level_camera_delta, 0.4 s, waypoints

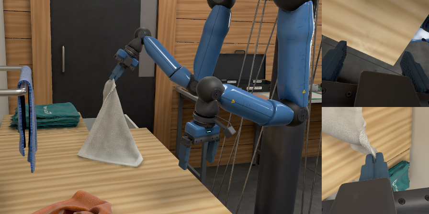R -196 256 1582, -54 83 -16, -78 -56 -26, 5. L 124 403 1022, -9 99 13, 82 0 57, 94. Base. Camera 1384, 1 23 97, 100 -4 0

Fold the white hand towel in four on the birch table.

R498498505500500501495 L500500500500500500499 B500500500
